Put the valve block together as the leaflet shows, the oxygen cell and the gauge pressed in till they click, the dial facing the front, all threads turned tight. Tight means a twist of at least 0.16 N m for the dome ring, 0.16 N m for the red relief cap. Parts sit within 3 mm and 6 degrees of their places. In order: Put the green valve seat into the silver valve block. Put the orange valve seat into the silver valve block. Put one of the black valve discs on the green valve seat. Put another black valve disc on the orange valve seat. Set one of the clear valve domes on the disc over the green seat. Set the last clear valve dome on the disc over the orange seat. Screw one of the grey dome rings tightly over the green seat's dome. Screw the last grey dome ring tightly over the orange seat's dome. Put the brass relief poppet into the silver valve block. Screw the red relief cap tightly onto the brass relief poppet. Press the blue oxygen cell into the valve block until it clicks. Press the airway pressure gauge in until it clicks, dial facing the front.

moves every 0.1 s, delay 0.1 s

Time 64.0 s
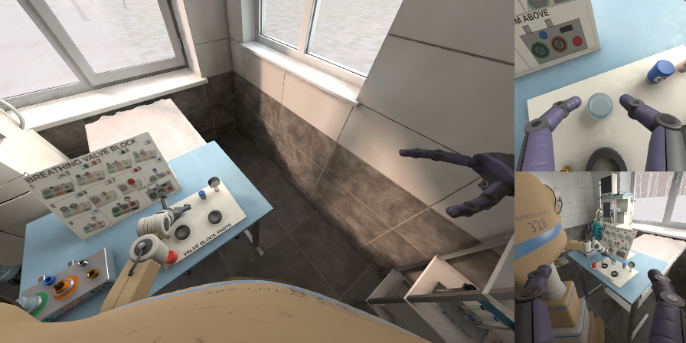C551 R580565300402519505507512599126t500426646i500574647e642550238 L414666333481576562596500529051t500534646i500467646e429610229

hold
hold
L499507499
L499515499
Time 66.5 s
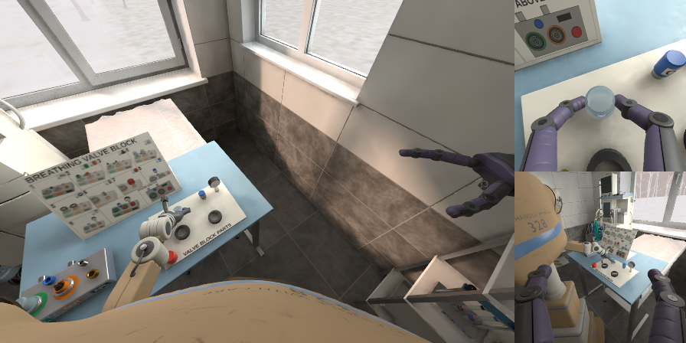C551 R580565300402519505507512599126t500426646i500574647e642550238 L412670330480576562595500531032t500525646i500476646e429610228

L467482467501488500500e495495473
L461484460501486500500
L458486458501485500500
L457487457501485501500
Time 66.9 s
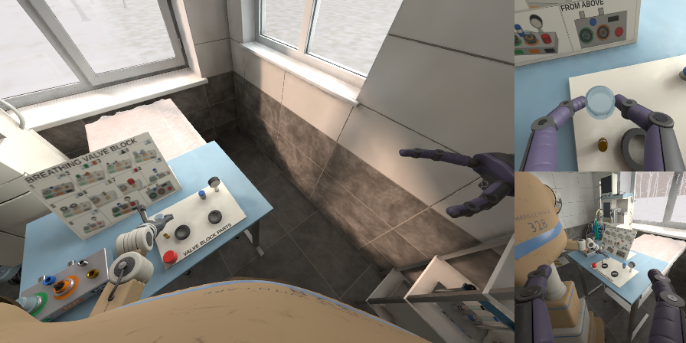C551 R580565300402519505507512599126t500426646i500574647e642550238 L397663315469575558588499548032t500525646i500476646e428607216

L457487457500484501500
L457486457500484501500
L456486457501484501500e494488476
L457487458501485501500
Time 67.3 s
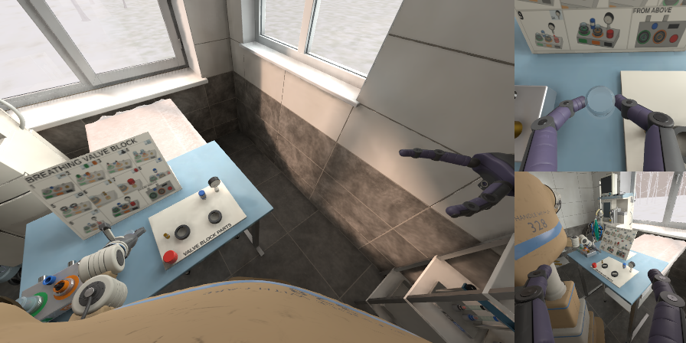C551 R580565300402519505507512599126t500426646i500574647e642550238 L379657297456574550575500567032t500525646i500476646e426602205

L455487457500484500500
L456488458500485500500
L455488459500485500500
L456489460499486500500
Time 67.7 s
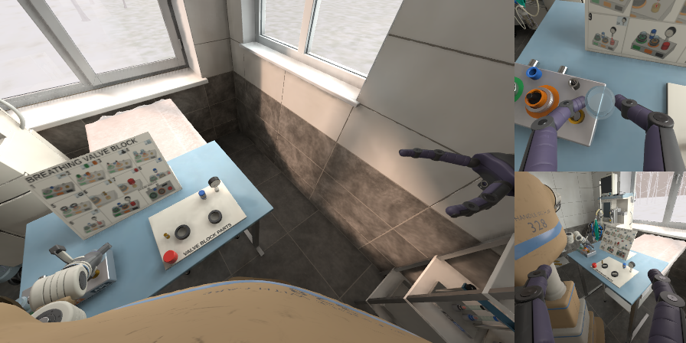C551 R580565300402519505507512599126t500426646i500574647e642550238 L361652279446574539558500581032t500525646i500476646e422597196

L456491462499487499500e480487487
L460496467499489499500e480488490
L470502475499492499500
L482508485500495499500
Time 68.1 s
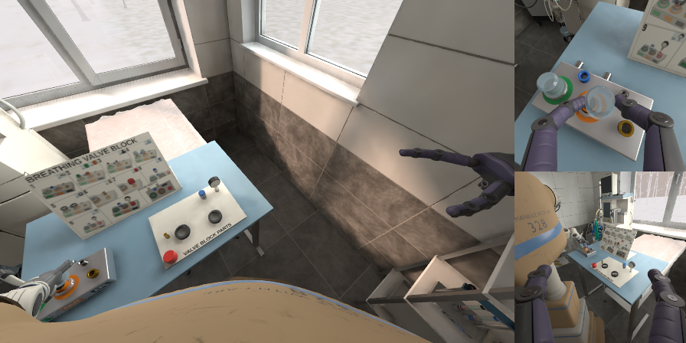C551 R580565300402519505507512599126t500426646i500574647e642550239 L345650265441575529544500590032t500525646i500476646e416592192

L492507493
L497502498500499500500
hold
hold
